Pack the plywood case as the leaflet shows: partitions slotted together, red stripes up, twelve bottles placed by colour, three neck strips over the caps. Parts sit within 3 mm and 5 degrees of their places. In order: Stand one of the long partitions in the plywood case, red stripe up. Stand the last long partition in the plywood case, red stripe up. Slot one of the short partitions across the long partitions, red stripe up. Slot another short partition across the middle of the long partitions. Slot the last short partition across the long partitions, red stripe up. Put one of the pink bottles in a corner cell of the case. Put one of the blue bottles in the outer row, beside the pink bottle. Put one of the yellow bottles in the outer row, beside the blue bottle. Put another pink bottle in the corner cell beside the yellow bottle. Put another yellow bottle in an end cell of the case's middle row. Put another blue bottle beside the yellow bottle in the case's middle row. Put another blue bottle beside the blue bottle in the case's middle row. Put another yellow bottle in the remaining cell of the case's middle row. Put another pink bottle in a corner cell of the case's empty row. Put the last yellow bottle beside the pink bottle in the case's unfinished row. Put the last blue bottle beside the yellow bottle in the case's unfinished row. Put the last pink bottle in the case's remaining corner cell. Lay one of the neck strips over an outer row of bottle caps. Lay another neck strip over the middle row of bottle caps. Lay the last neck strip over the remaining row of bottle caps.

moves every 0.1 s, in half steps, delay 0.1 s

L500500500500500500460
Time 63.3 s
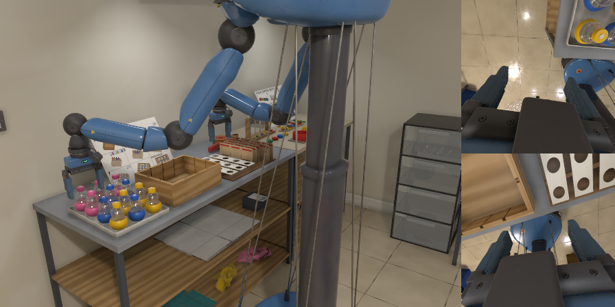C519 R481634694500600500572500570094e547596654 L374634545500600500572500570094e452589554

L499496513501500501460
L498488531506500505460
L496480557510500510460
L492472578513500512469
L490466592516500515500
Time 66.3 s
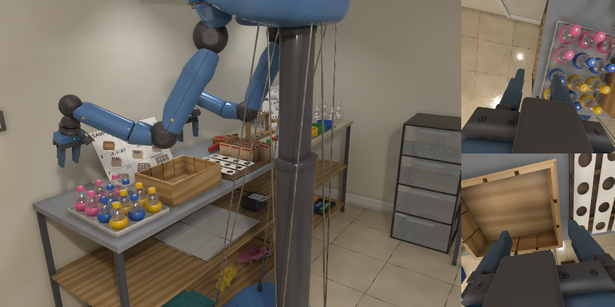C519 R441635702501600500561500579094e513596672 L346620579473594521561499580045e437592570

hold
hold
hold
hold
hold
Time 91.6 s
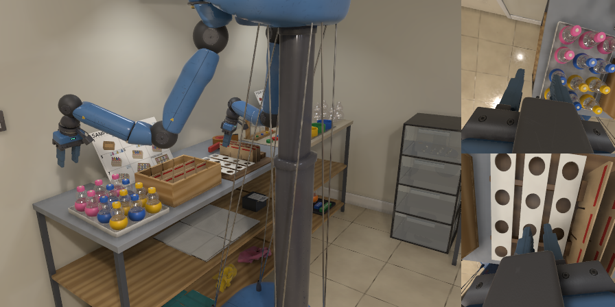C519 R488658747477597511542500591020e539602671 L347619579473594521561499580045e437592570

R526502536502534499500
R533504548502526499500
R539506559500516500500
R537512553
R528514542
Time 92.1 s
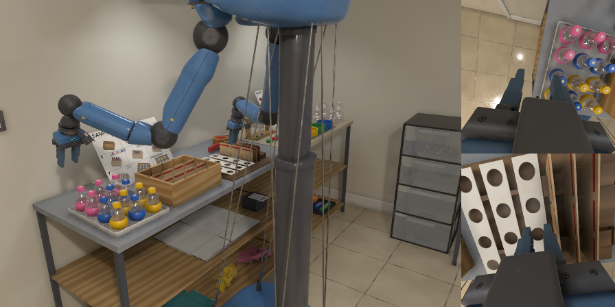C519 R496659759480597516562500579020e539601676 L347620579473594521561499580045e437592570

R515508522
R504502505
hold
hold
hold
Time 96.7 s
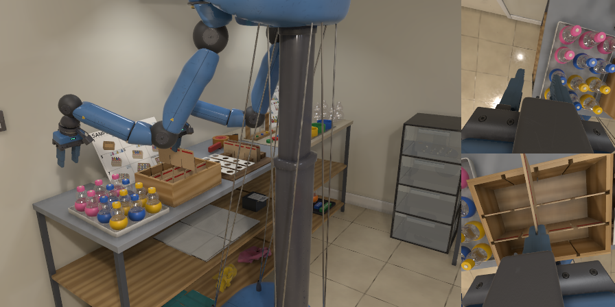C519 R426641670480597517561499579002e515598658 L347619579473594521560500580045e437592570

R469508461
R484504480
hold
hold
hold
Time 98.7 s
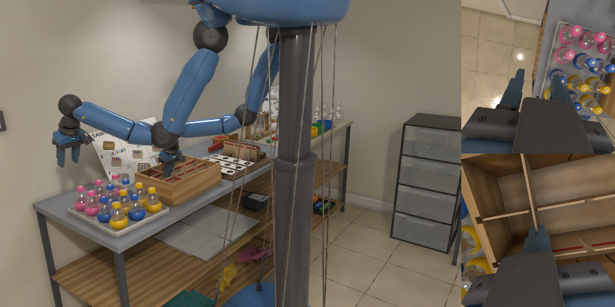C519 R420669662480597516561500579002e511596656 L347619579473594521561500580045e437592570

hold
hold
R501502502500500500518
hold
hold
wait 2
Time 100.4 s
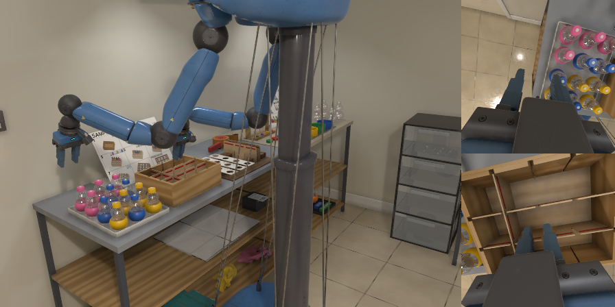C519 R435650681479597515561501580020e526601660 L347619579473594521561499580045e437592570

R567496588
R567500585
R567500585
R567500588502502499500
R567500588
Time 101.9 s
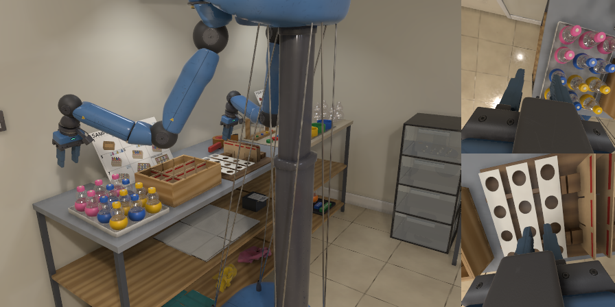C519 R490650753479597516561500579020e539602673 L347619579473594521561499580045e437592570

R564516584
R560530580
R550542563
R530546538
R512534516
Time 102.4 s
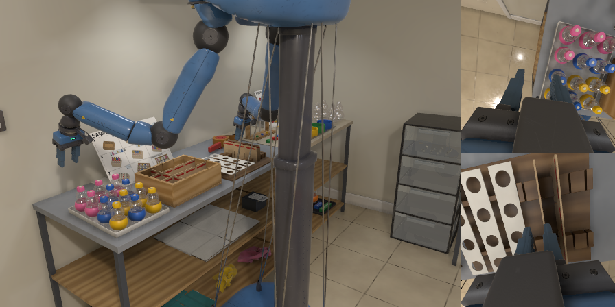C519 R505659771479597515561500579020e539599685 L347619579473594521561500580045e437592570

R502514503
hold
hold
R500500500
R500508500
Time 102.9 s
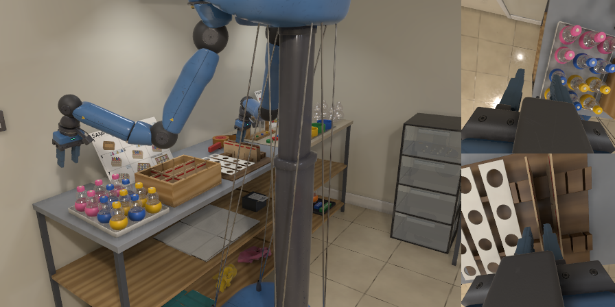C519 R505661772480597516562500579020e539599686 L347620579473594521561499580045e437592570

R500522500500502500500
R500530500
R500530500
R500522500
R500514500
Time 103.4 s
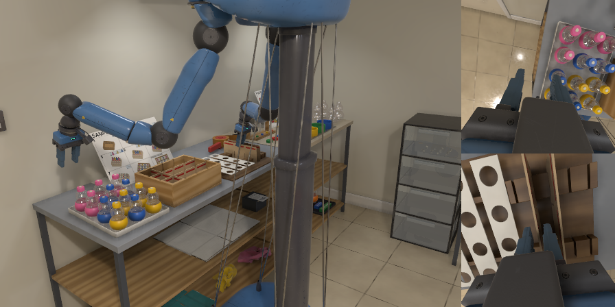C519 R505668772480597516562500578020e538598686 L347620579473594521561500580045e437592570

R500508500
hold
hold
R500498500500500500480
hold
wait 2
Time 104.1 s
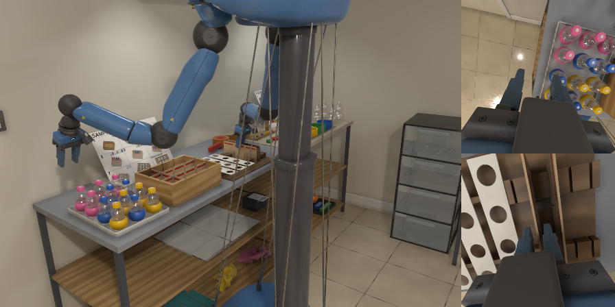C519 R505669772480597516562500578020e538598687 L347620579473594521561500580045e437592570

hold
hold
hold
hold
R502478499
R500454497
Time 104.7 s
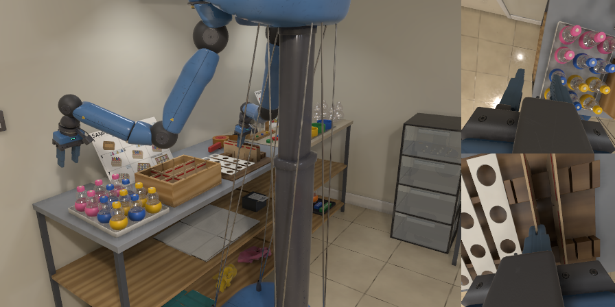C519 R505667772480597516562500578002e538598686 L347620579473594521561500580045e437592570

R496428495
R490412487
R476416466
R457430445
R445450431
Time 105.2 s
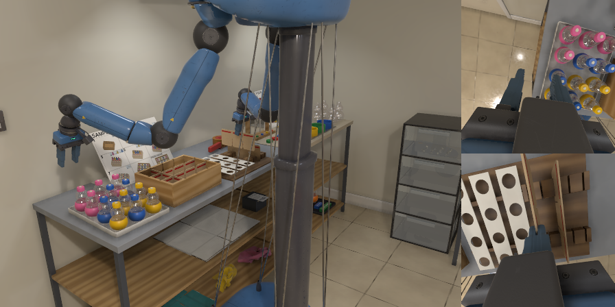C519 R500646765480597517562499578002e538600681 L347619579473594521560500580045e437592570

R439468423
R436480418
R437488417
R436494416498498501500
R434498417
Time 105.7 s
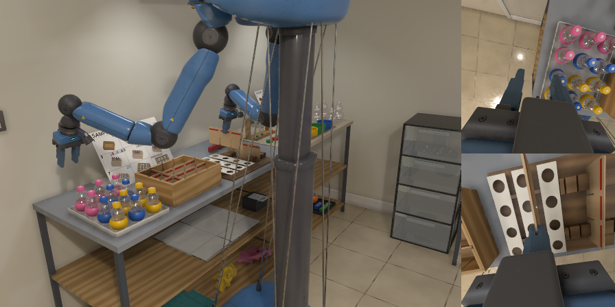C519 R482640742480597517562499578002e538602669 L347620579473594521560500580045e437592570

R434500417
R434500417
R436500418
R436500418
R434500417
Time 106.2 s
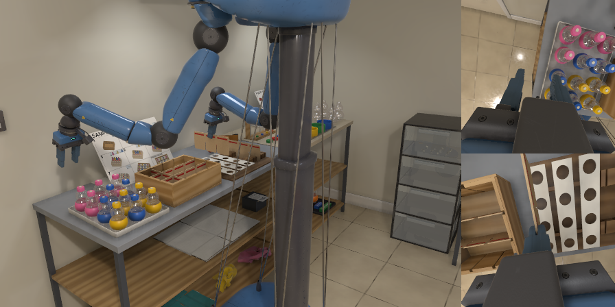C519 R464640719480597516562499578002e538603664 L347620579473594521560500580045e437592570

R434500417
R436500418498498501500
R436500418
R434500417
R434500417
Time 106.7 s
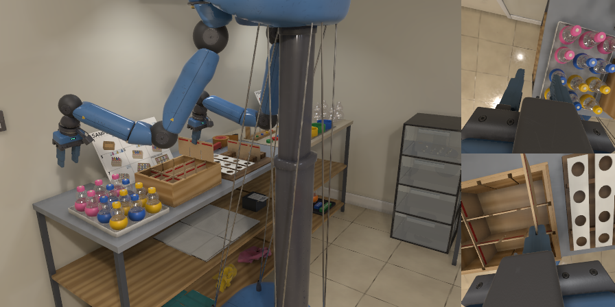C519 R446640696480597516562499579002e532602662 L347619579473594521560500580045e437592570

R437502417
R439504423
R452506439
R468508459
R484506480
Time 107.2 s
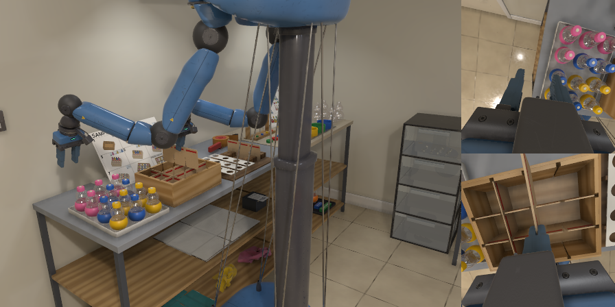C519 R432642679480597516561499579002e523600660 L346620579473594521560500580045e437592570

hold
hold
hold
hold
hold
R502506499500498500500
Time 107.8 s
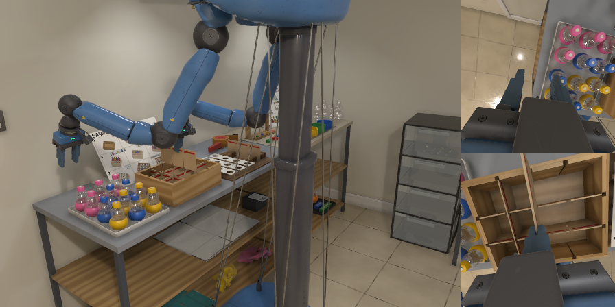C519 R431642677480597516561500579002e521600660 L347619579473594521561500580045e437592570

R504512499
R503518500
R500526500
R500542500
R500554500
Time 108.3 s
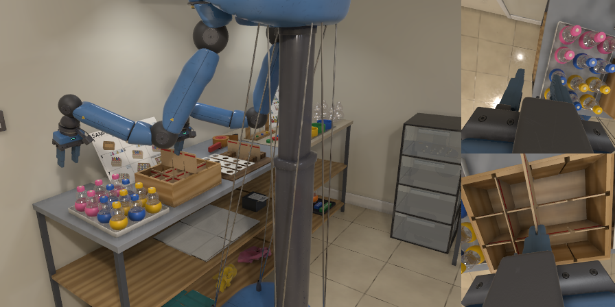C519 R432646677480597516561500579002e522600660 L347619579473594521561500580045e437592570

R500562500
R502566499
R502560499
R502552499
R500536500
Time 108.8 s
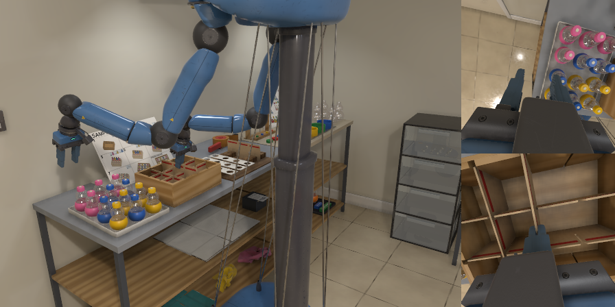C519 R432665677480597516561500579002e523600660 L347620579473594521561500580045e437592570

R500520500
R500508500
hold
hold
R503502500500500500518
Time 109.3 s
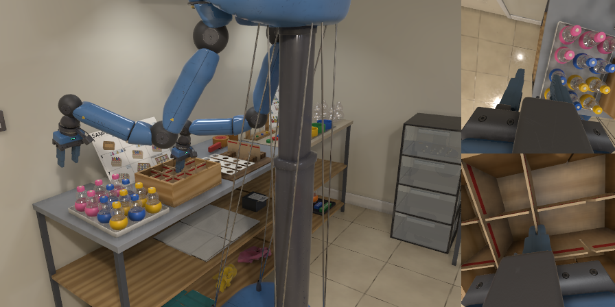C519 R432669677479597516561500579002e522600660 L347619579473594521561500580045e437592570

hold
hold
hold
R500496500
R500478500
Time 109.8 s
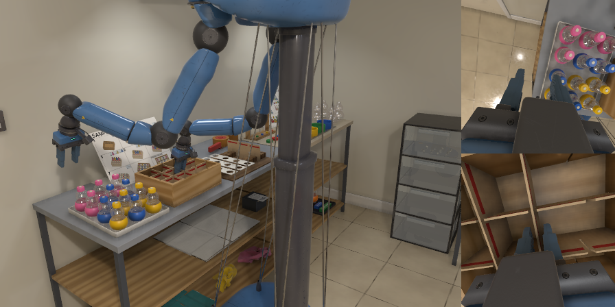C519 R432669677480597516561500579020e522600660 L347620579473594521561499580045e437592570

R501456502
R509436511
R520426525
R538440549
R555462569
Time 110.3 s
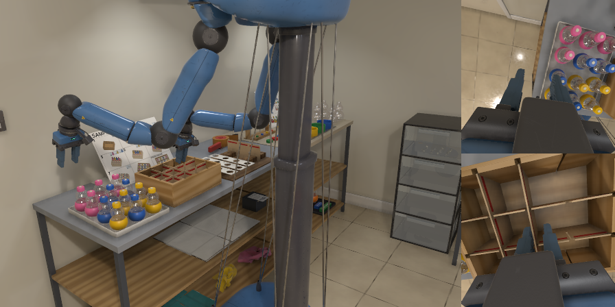C519 R436653683479597516561500580020e527601661 L346620579473594521561499580045e437592570

R562480578
R563488580
R563492580
R563496580
R563500580
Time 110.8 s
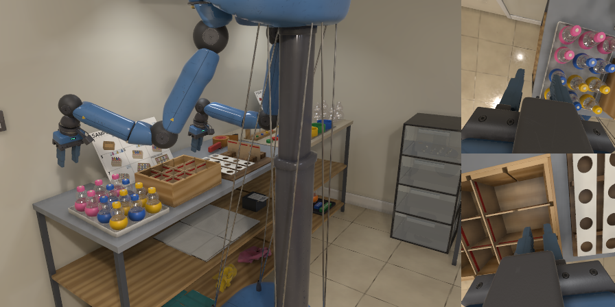C519 R452649703479597515561501580020e536603662 L347619579473594521561499580045e437592570

R562500581
R563500580
R564500582502502499500
R564500582
R562500581
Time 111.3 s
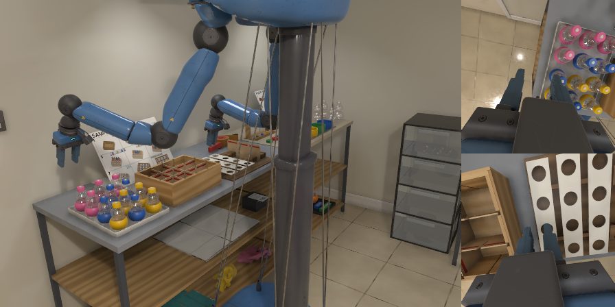C519 R471650728479597515561501579020e540603664 L347619579473594521561499580045e437592570

R562500581
R563500580
R563498580
R564500582
R562500581
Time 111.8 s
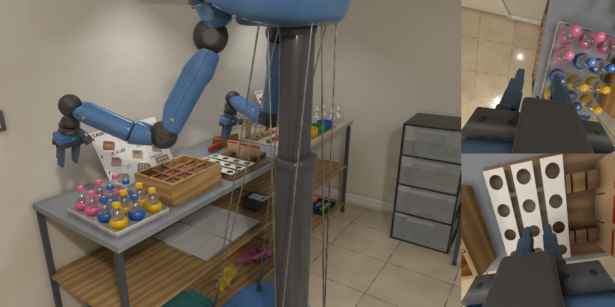C519 R487649748479597515561501579020e539602669 L347620579473594521561499580045e437592570

R562502581502502499500
R563506580
R562512578
R558524574
R552536566
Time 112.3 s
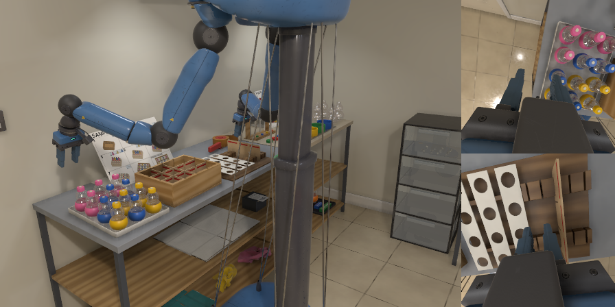C519 R506653772479597516561500579020e539598686 L347619579473594521561499580045e437592570

R535542544
R517540522
R505524506
R500506500
hold
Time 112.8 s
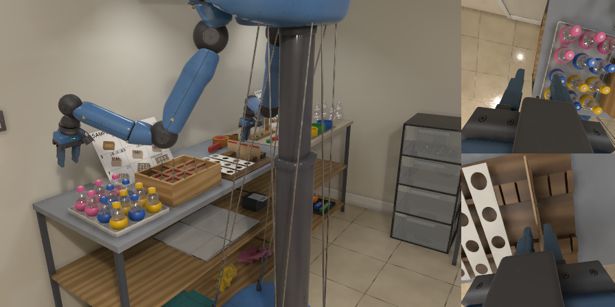C519 R511661779480597516562500579020e539596692 L347619579473594521561500580045e437592570

hold
R500514500
R498528501
R498530501500502500500
R500526500
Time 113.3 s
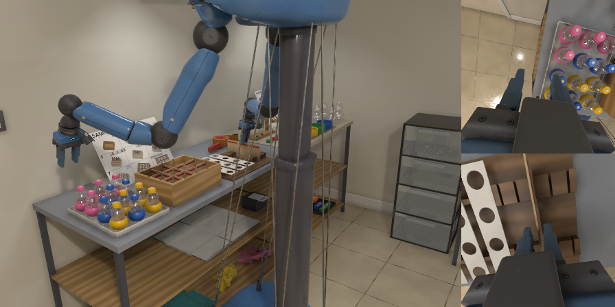C519 R511665779480597516562500579020e539596692 L347619579473594521561500580045e437592570

R500520500
R500510500
R500504500
hold
hold
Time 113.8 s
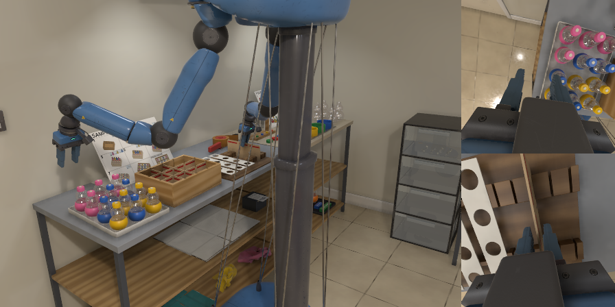C519 R511669779480597516562500578020e539596693 L347619579473594521561500580045e437592570

R502498499500500500480
hold
hold
R500500500
hold
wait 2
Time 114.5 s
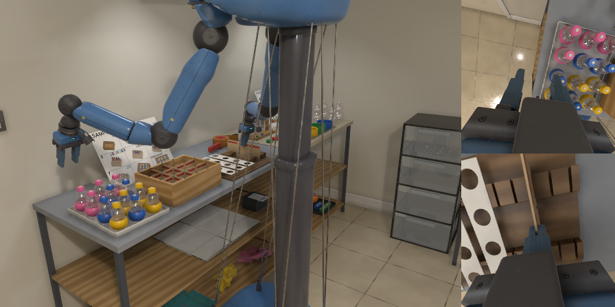C519 R511669779480597516562500578002e539596693 L347619579473594521561500580045e437592570

hold
R500478500
R499452498
R495426494
R489410486
R474416464
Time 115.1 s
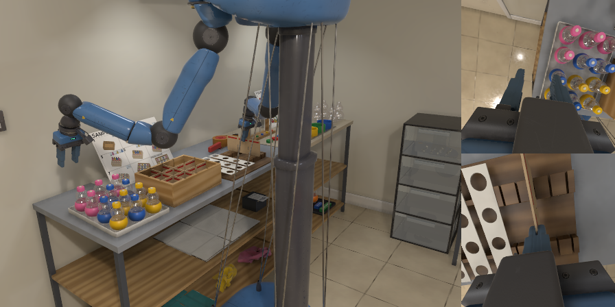C519 R510659779480597517562499578002e539597691 L347619579473594521561500580045e437592570

R455430443
R444450429
R438468422
R434482417498498501500
R433488415
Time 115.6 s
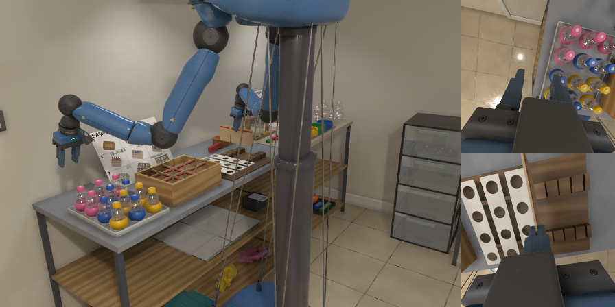C519 R498642763480597517562499578002e538600680 L347620579473594521560500580045e437592570

R434494417
R434498417
R433500415
R434500417
R434500417498498501500
